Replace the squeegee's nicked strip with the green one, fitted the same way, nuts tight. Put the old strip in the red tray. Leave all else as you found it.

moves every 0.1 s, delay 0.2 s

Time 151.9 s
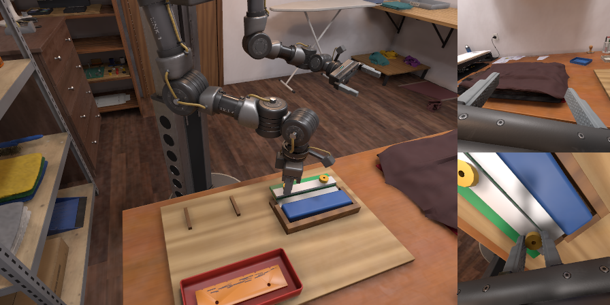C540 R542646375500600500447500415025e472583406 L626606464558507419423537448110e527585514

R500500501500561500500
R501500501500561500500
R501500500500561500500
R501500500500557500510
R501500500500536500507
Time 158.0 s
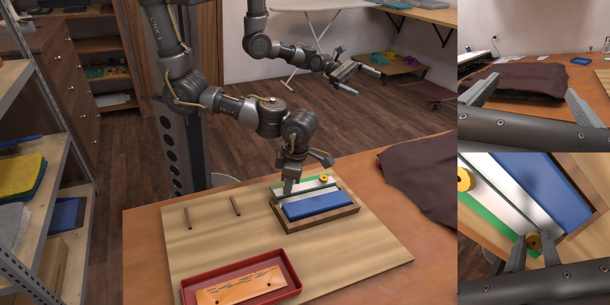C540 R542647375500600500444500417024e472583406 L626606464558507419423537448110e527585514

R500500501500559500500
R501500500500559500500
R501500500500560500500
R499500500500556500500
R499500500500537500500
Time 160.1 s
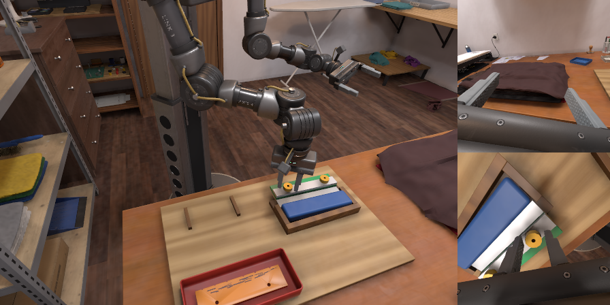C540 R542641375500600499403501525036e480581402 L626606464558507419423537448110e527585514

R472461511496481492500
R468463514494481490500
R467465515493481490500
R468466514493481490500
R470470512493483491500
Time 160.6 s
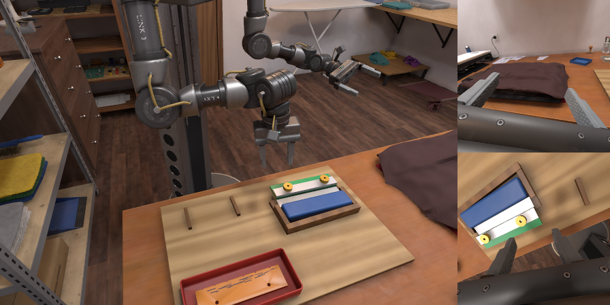C540 R529621380516598492402516491060e452580381 L626606464558507419423537448110e527585514

R475474511494486493500
R484484507497491496500
hold
hold
R501500501
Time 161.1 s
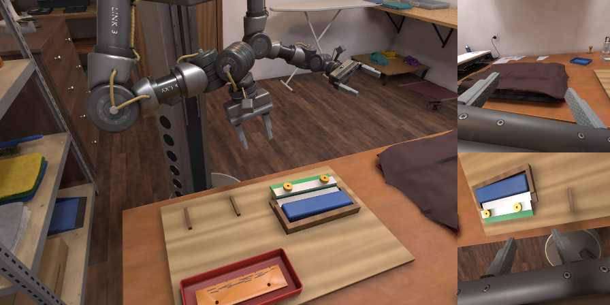C540 R519610385529595489408524470060e437574370 L626606464558507419423537448110e527585514

hold
hold
hold
hold
hold
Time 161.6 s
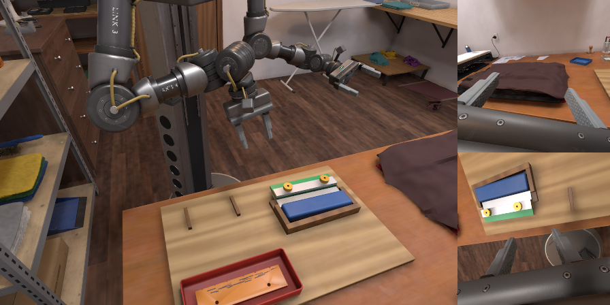C540 R519610385528595489408524470060e437574370 L626606464558507419423537448110e527585514

hold
hold
hold
hold
hold
hold
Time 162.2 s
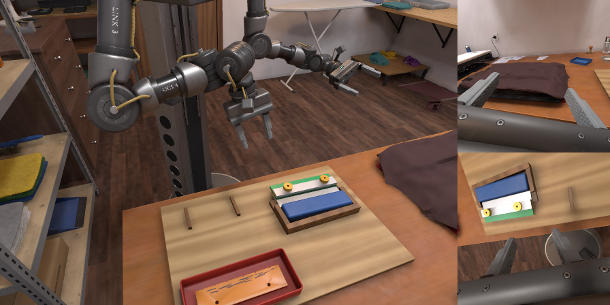C540 R519610385528595489408524470060e437574370 L626606464558507419423537448110e527585514

hold
hold
hold
hold
hold
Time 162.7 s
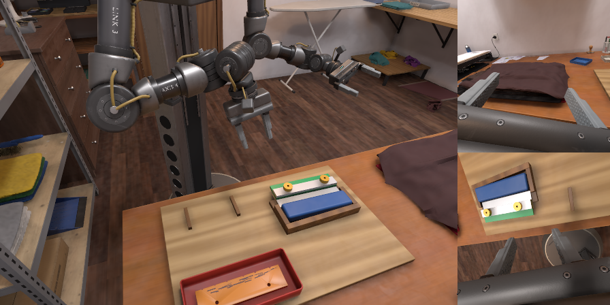C540 R519610385528595489408524470060e437574370 L626606464558507419423537448110e527585514

done
